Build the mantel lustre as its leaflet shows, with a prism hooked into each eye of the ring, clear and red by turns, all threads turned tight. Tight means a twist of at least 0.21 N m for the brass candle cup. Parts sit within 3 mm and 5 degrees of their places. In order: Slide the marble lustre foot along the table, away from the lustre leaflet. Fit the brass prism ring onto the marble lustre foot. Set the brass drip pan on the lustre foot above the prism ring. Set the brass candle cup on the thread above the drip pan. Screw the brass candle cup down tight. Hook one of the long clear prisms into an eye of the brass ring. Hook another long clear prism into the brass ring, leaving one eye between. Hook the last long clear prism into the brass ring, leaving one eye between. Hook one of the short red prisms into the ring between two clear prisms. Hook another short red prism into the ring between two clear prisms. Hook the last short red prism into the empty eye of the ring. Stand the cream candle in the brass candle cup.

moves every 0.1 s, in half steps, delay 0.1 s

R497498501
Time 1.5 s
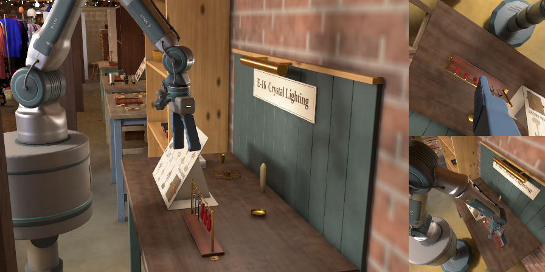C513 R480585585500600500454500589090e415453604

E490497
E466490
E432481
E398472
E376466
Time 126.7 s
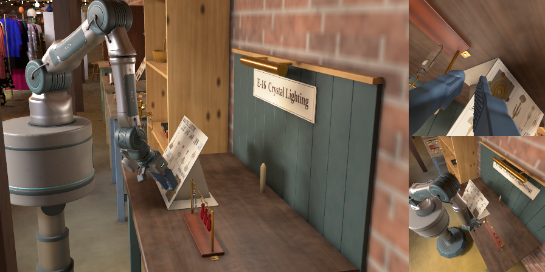C513 R469636638545577545426505567020e424494622

R540522435514508492500
R527514456507504493500
R512504478501502496500
hold
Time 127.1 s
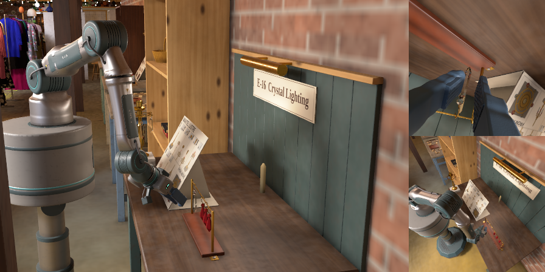C513 R478641623552569551431499572020e422507612

hold
hold
hold
hold
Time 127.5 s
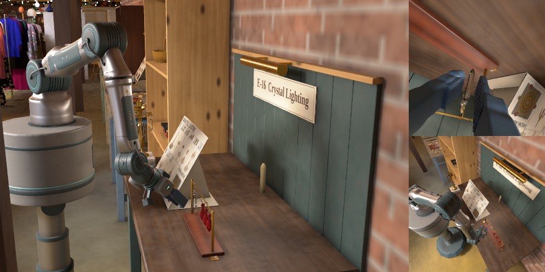C513 R478642622553568550431500573020e422508611

R499498504
hold
R499496504
R497496503
hold
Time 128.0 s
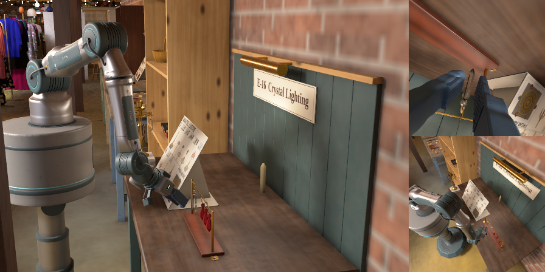C513 R478641623553568550431500573020e423508612

hold
R507504510
R518514519
R529522530
R534522534
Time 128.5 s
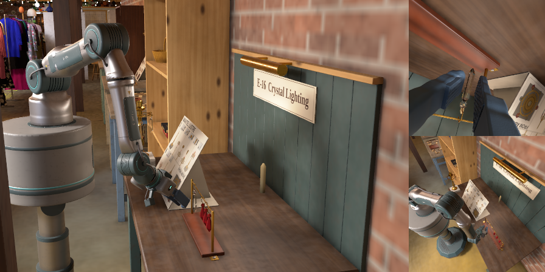C513 R480643624553568550431500573020e424509613

R534518534
R531510532
R525504526
R520502522500500500489
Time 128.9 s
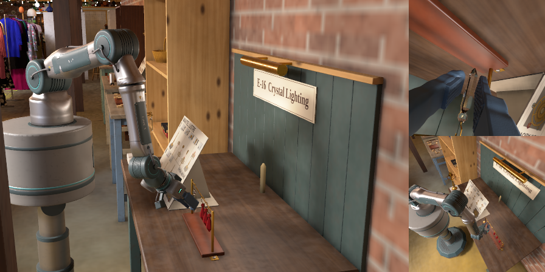C513 R488647631553568550431500573020e431513617

R513500512
R507498504
R501496499
hold
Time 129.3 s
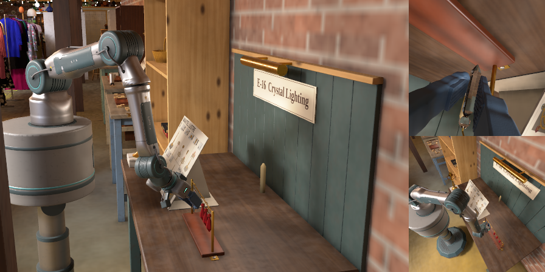C513 R491648634553568550431500573013e433514620

hold
R497490500
R497482500
R496480499
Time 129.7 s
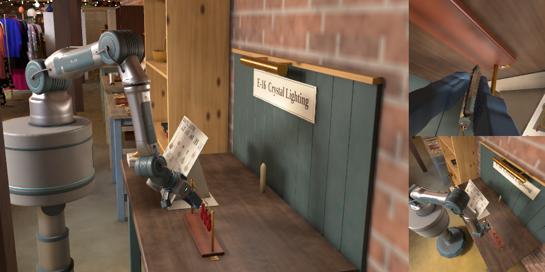C513 R491647634553568550431500573013e433514620

R491484497
R486488495
R478488488
R467486480
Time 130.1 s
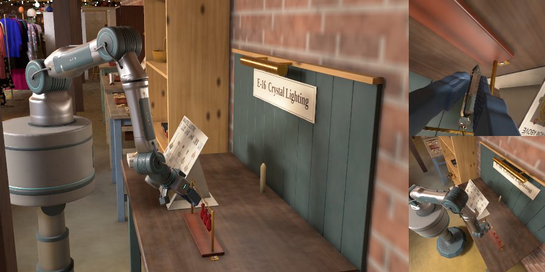C513 R490644633553568550431500573013e431511620

R454480473500502500500
R435472469507518504500
R421464479513534509500
R415470528519540515500
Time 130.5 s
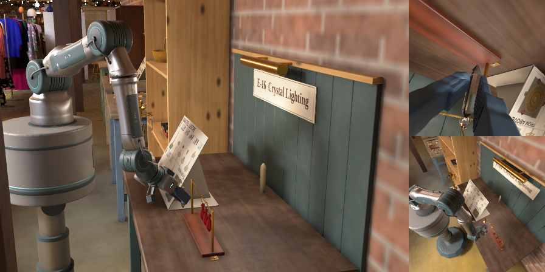C513 R480640627556568548438497578013e425507615

R417480580521536519500
R426490615520530523500
R432494622517526525500
R440496627512520526500
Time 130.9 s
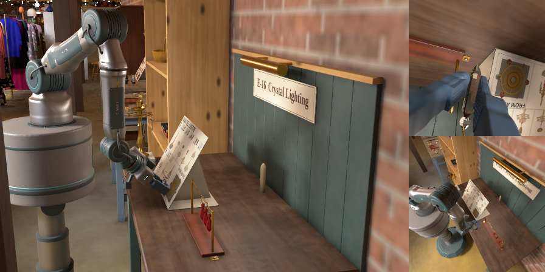C513 R464637643558570542461478590013e422498617

R449498629506516523500
R458498630498508522500
R467500630493500520500
R479502625487494515500
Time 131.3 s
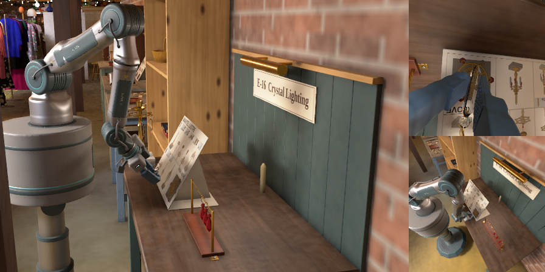C513 R454637672548579537475472593013e436493641

R485502617483490509500
R487502611481488504500
R487500605482486501500
R481500602480486498500
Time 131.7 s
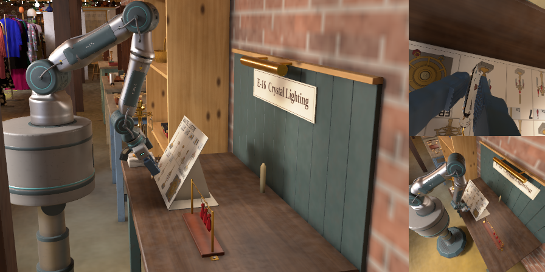C513 R452638693542585531470481594013e443491666

R475498601480486498500
R469498599481486495500
R463498595481486494500
R459498594481486493500
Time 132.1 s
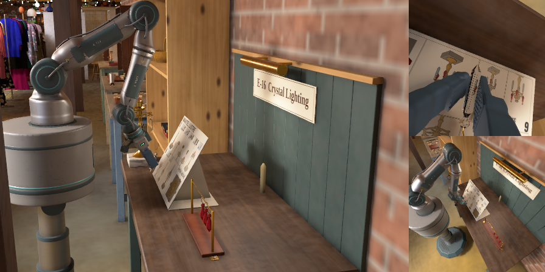C513 R447638714542588523461495592013e441489701

R457498592482486490500
R454496593484486488500
R450496591485488485500
R444496592486488485500
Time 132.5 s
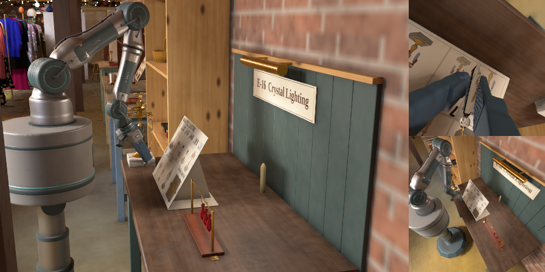C513 R438638733546587516452509588013e426489732

R440496594489488484500
R436494599494490481500
R432492602497494480500
R430490605501498480500
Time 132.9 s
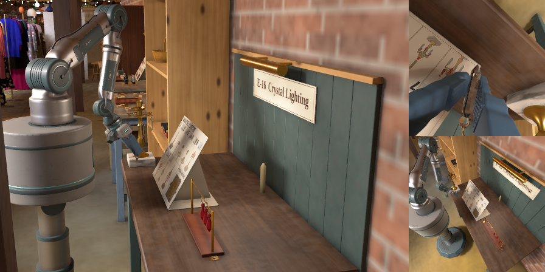C513 R425638754556582513449521583013e400491757

R428486609506500481500
R429480614513504485500
R434474616519510488500
R441466616525516493500
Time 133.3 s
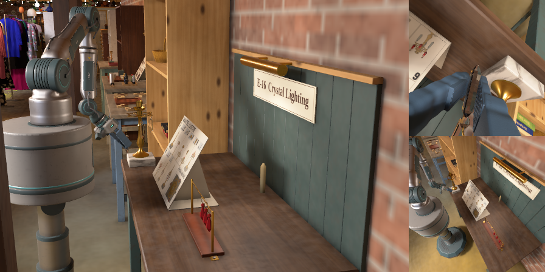C513 R411635777565574516453523585013e371493768

R448456615528520494500
R464444605530522499500
R478436590529522502500
R493444564523518503500
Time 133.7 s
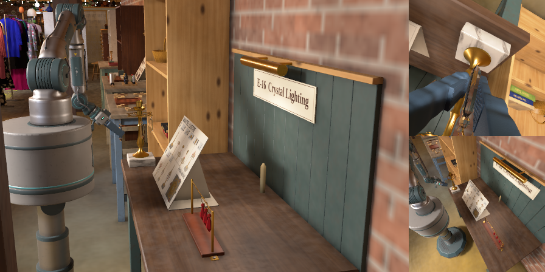C513 R401625800570569520467507594013e356490767

R499458540516512502500
R501476517
R501488504
hold
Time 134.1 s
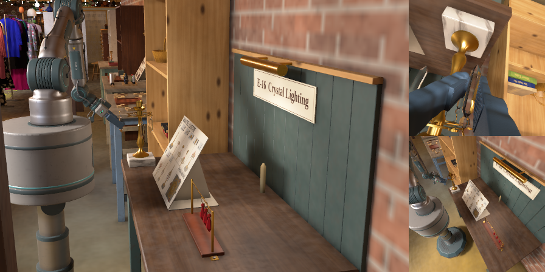C513 R401618808571568521474497597013e355485764

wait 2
R499498496
R499498494500502500500
R500498492
hold
